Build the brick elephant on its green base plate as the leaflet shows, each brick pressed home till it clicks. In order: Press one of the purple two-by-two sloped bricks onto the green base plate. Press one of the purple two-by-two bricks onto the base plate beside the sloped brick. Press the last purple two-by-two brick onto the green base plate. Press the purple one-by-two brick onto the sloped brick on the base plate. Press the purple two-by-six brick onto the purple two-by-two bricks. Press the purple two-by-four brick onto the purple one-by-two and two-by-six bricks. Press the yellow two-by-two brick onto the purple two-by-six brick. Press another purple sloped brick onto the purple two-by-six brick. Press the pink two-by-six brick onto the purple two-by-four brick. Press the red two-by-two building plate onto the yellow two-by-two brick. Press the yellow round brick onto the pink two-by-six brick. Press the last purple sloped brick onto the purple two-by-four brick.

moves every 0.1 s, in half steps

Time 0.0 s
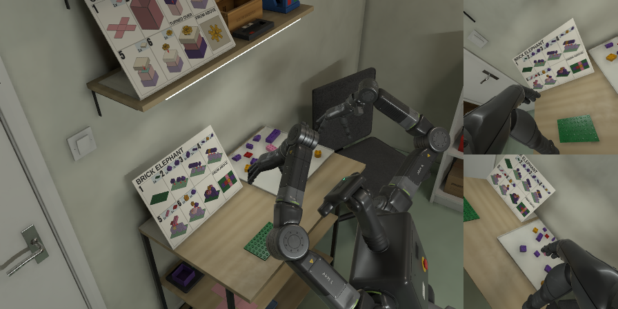C537 R584740595500600500406500533096t515488623i521606624m504606625r487607622l472604602e668736570 L518728520500600500594500466096t515512623i521394624m504394625r487393622l472396602e524721446

R501498499 L503498497
B501496499
B504486495
R503498500 L501498501 B507472490
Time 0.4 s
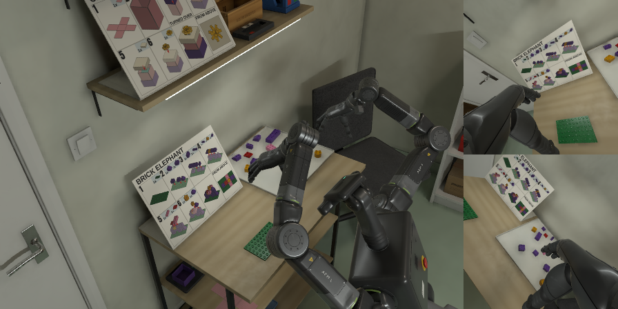C537 R585739598500600500406500534096t515488623i521606624m504606625r487607622l472604602e669736573 L519728524500600500594500466096t515512623i521394624m504394625r487393622l472396602e524721450

B510460486
B512452484
B512449483
B512451483
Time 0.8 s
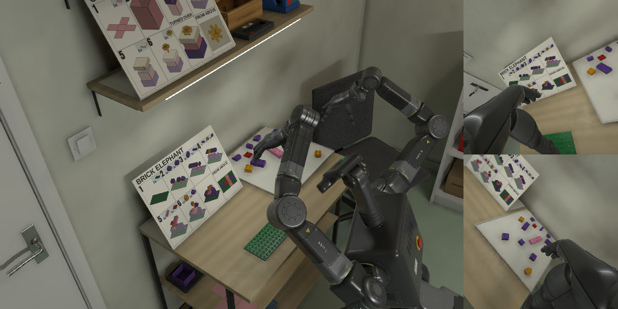C537 R595740622500600499408500539096t515488623i521606624m504606625r487607622l472604602e676736590 L524729551500600499592500461096t515512623i521394624m504394625r487393622l472396602e526722474

B511456485
B508467488
B504480493
hold
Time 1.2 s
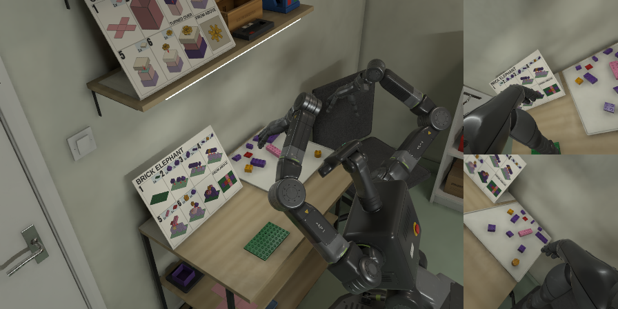C537 R601740635500600499409500541096t515488623i521606624m504606625r487607622l472604602e683735603 L529729567500600499591500458096t515512623i521394624m504394625r487393622l472396602e528721492

hold
hold
hold
hold
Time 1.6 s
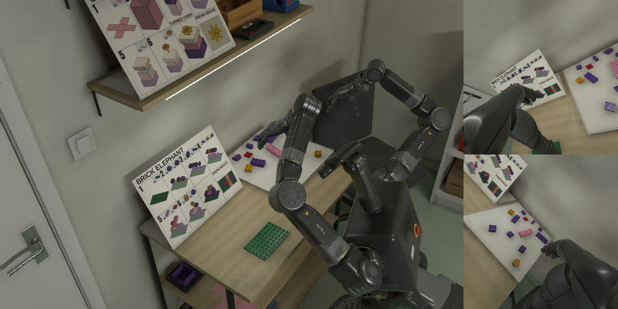C537 R601740634500600500409500541096t515488623i521606624m504606625r487607622l472604602e683736603 L528728566500600500591500458096t515512623i521394624m504394625r487393622l472396602e528722492

hold
hold
hold
L501498496 E506501
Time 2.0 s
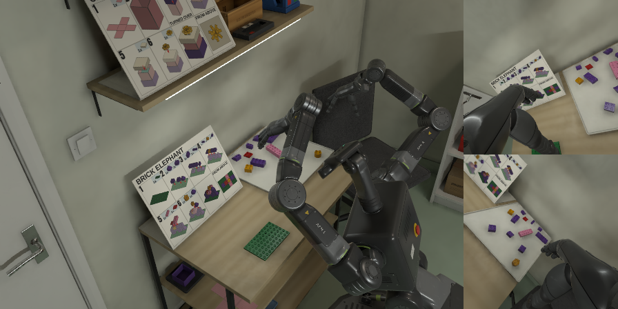C537 R601740635500600500409500541096t515488623i521606624m504606625r487607622l472604602e683736603 L529728566500600500591500458096t515512623i521394624m504394625r487393622l472396602e528721492

R501498498 E526502
E555505
L501498498 E578507
E583508
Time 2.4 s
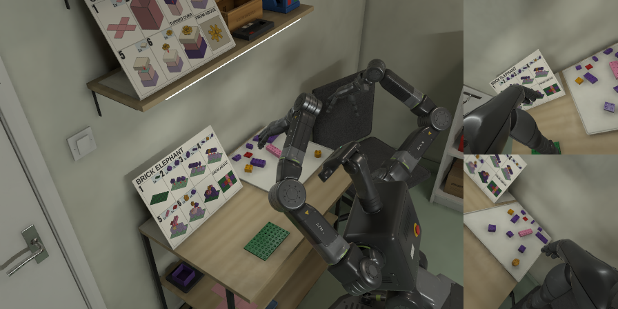C537 R601740635500600500409500541096t515488623i521606624m504606625r487607622l472604602e683736603 L529728566500600500591500458096t515512623i521394624m504394625r487393622l472396602e528722492

E564506
hold
hold
hold
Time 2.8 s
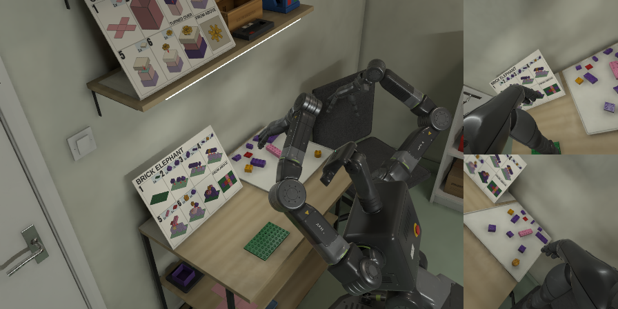C537 R601740635500600500409500541096t515488623i521606624m504606625r487607622l472604602e683736603 L529728566500600500591500458096t515512623i521394624m504394625r487393622l472396602e528722492

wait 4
Rm500498500
Ri498500500m500481499r500489501l500498501
Ri496500500m500456485r500458494l502476507
Ri495500500m502445462r502437467l506446496
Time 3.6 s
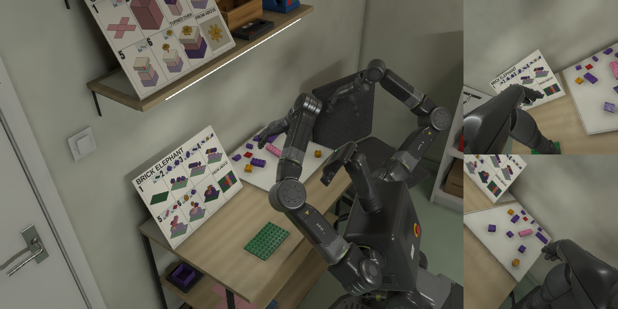C537 R601740635500600500409500541092t515488623i519606624m504584623r487590622l472598605e683736603 L529728566500600500591500458096t515512623i521394624m504394625r487393622l472396602e528722492

Rm502459456r503449447l507439468
Ri498500500m502482469r502477457l505461455
Rl501489465
Rm500499494r500500496l500500486
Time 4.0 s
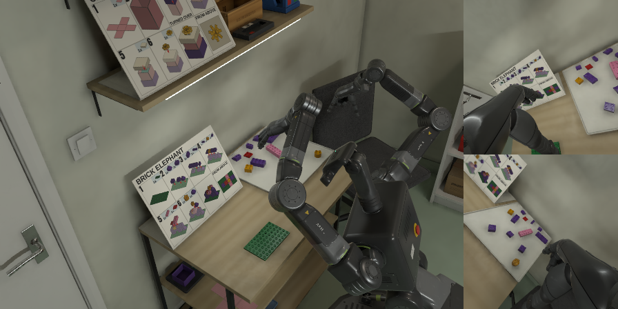C537 R601740635500600500409500541072t515488623i516605624m506543579r490540571l479538566e683736603 L529728566500600500591500458096t515512623i521394624m504394625r487393622l472396602e528722492

Ri500499500m500500495r500501495l500501494
Rt500506501i500494501l501501496 L496500484
Rt500511501i500489501 L488502463e483494461
Rt500512501i500485501r500500499 L478504441e474488434
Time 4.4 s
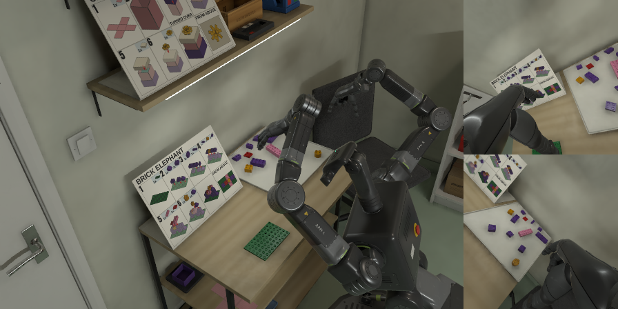C537 R601740635500600500409500541062t515494624i516599625m506543574r490541566l479539560e683736603 L528729564500600500591500458096t515512623i521394624m504394625r487393622l472396602e527721490

Rt500513500i500486500 L471504429e476482417
Rt500513500i500488500 L468506419e480480403
Rt500511500i500494500 L465508414e487480395
Rt500506500i500496500 L463510406e482494395
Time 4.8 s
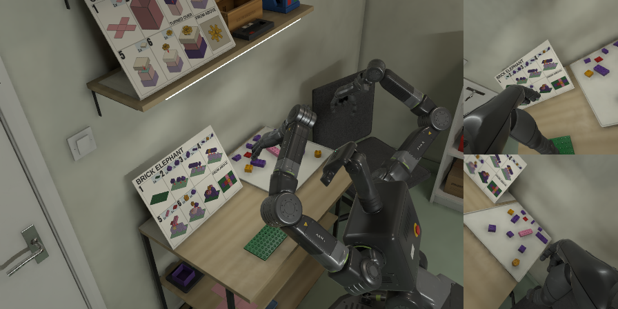C537 R601740635500600500409500541041t515508624i516584625m506543574r490540566l479539560e683736603 L522730552500600500591500458096t515512623i521394624m504394625r487393622l472396602e522718471

Rt500504500i500495500 L460510401e475514404
Rt500511499i500487499m500500498r500500497l500500498 L457510396e470528407
Rt500502500i500497500m501500500r500500499l500499500 L454512390e473534403
Rt500498500i500504500m500500501r500500501l500500501 L455512388e481536401
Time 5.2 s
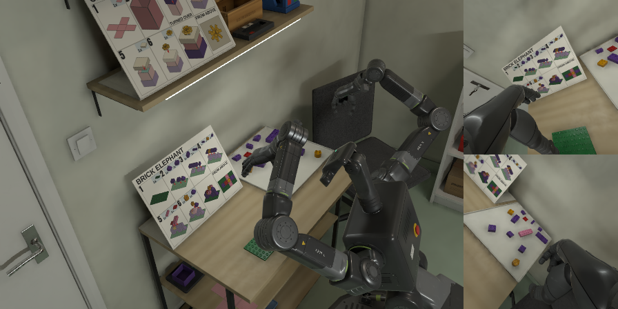C537 R601740635500600500409500541026t515518624i516574625m506543573r490540565l479539558e683736603 L512733531500600500591500458096t515512623i521394624m504394625r487393622l472396602e516722452

Rl500500501 L454512386e487540399
Rr500500501 L451512385
L450512383
L452514382
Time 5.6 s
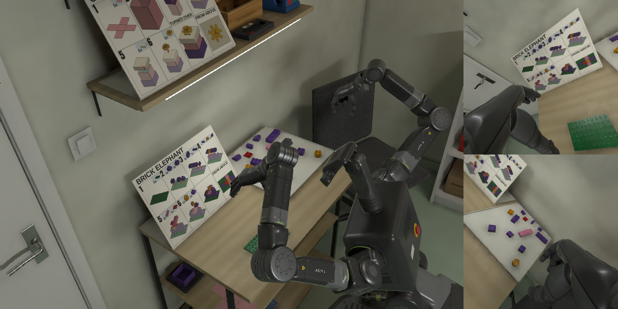C537 R601740635500600500409500541035t515513624i516581625m506543574r490540566l478539560e683736603 L502736509500600500591500458096t515512623i521394624m504394625r487393622l472396602e514730433

L452512382
L453512384e519548411
L454512386e526544416
L456512389
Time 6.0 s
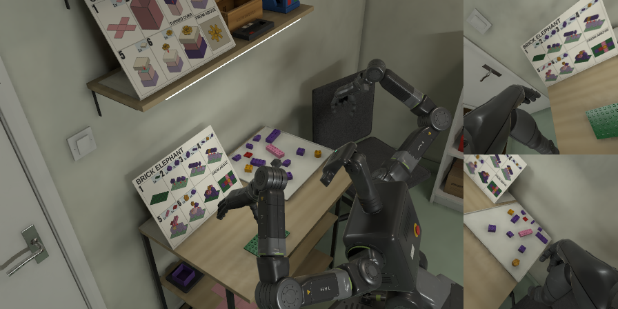C537 R601740635500600500409500541035t515512624i516581625m506543574r490540566l478539560e683736603 L493738490500600500591500458096t515512623i521394624m504394625r487393622l472396602e516739416

L456512394
L457510400
L459510404
L466510411
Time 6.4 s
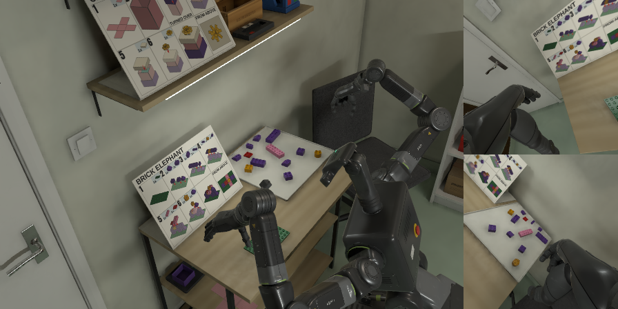C537 R601740634500600500409500541035t515512624i516581625m506543574r490540566l478539560e683736603 L483741468500600500591500458096t515512623i521394624m504394625r487393622l472396602e520748405

L467508418
L470506427
L475506436
L484506456
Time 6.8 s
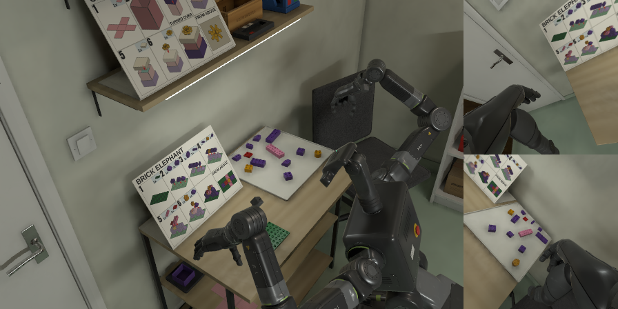C537 R601740634500600500409500541035t515512624i516581625m506543574r490540566l478539560e683736603 L476743454500600500591500458096t515512623i521394624m504394625r487393622l472396602e524753399

L492502477
L499498494
hold
hold
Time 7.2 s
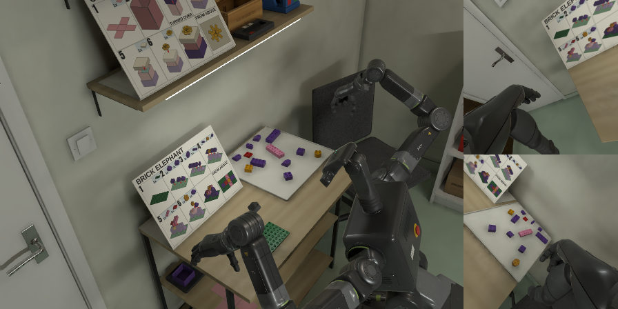C537 R601740634500600500409500541035t515512624i516581625m506543574r490540566l478539560e683736603 L475744451500600500591500458096t515512623i521394624m504394625r487393622l472396602e524754398

hold
hold
L502496499
R503496498 L503494498
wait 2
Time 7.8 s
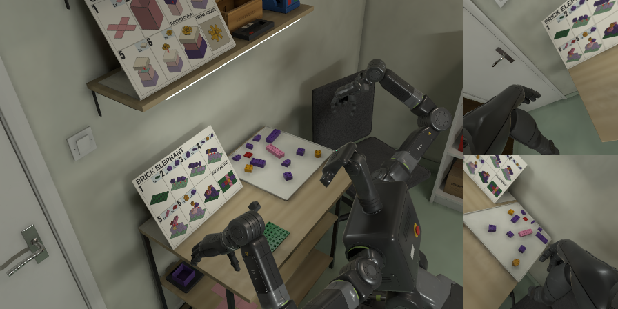C537 R601739634500600500409500541035t515512624i516581625m506543574r490540566l478539560e683736603 L475743451500600500591500458096t515512623i521394624m504394625r487393622l472396602e524753398

hold
hold
R503500501
R503506505499498503500
R506516515496494505500
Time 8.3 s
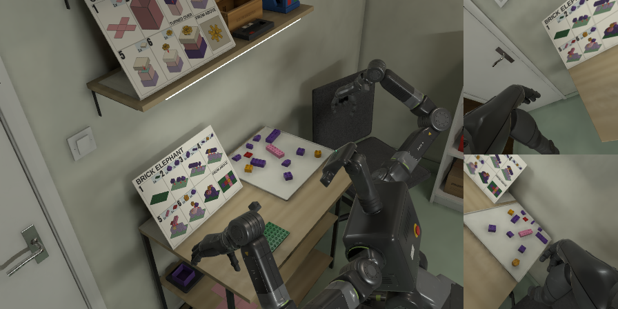C537 R601740635499600499409499541035t515512624i516581625m506543574r490540566l478539560e683737603 L475743451500600500591500458096t515512623i521394624m504394625r487393622l472396602e524753398

R507528524491488505500
R504542532488482507500
R496556537484476509500
R485568538483470510500
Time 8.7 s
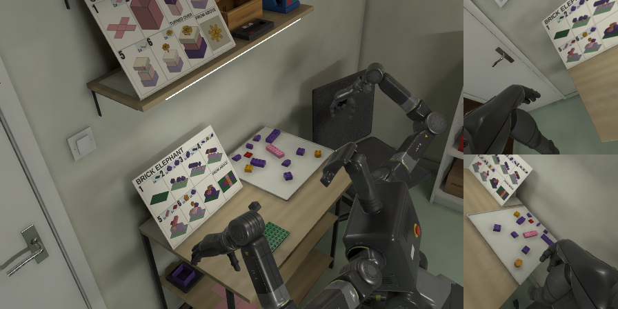C537 R601749641495599490404498529035t515512624i516581625m506543574r490540566l478539560e682746610 L475743451500600500591500458096t515512623i521394624m504394625r487393622l472396602e524753398

R469574534484464512500e464582562
R450580526485456511500e448586566
R431582516488448511500e429582570 Le504496500
R411578502492444509500e415568564
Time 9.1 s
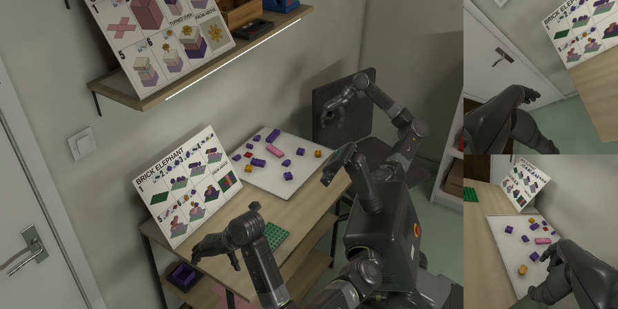C537 R593763645492598480400492504035t515512624i516581625m506543574r490540566l478539560e674762622 L475743451500600500591500458096t515512623i521394624m504394625r487393622l472396602e524753398

R396566487499440510500e400556563 L502498499
R386556470503438510500e386542555
R383542460509436508500e381524545 Le501500502
R385530450513438507500e379506538
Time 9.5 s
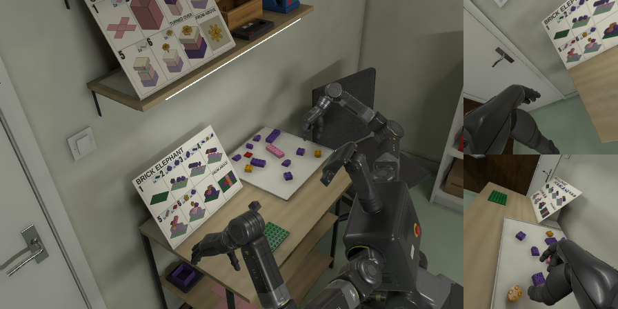C537 R569776641495598478410487458035t515512624i516581625m506543574r490540566l478539560e654771634 L475743452500600500591500458096t515512623i521394624m504394625r487393622l472396602e525753398

R392514444517442506500e383486525 Le502502499
R406506443520446503500e392476515
R419496447520452503500e403464507
R435494454520460503500e418464501
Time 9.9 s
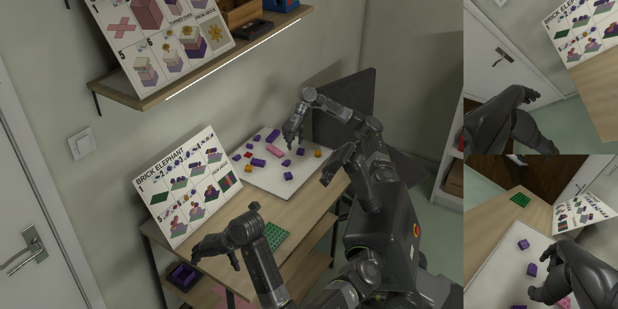C537 R550777632500599490430493429035t515512624i516581625m506543574r490540566l478539560e633767638 L475743451500600500591500458096t515512623i521394624m504394625r487393622l472396602e525753398

R448490461518466504500e434466496
R462492469515474503500e447472496
R475492480512484500500e465478495
R487496489507492501500e482484496
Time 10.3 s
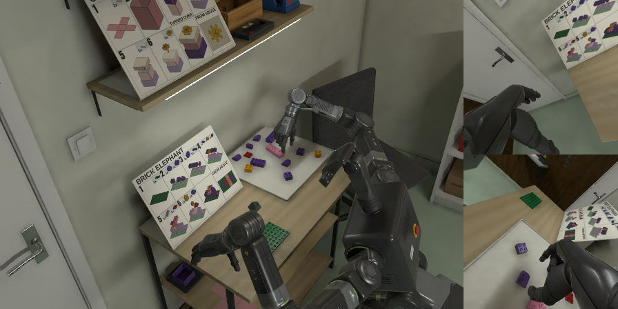C537 R543776627500600499442499418035t515512624i516581625m506543574r490540566l478539560e622761637 L475743451500600500591500458096t515512623i521394624m504394625r487393622l472396602e525753398

Re490496499
R502498499
hold
hold
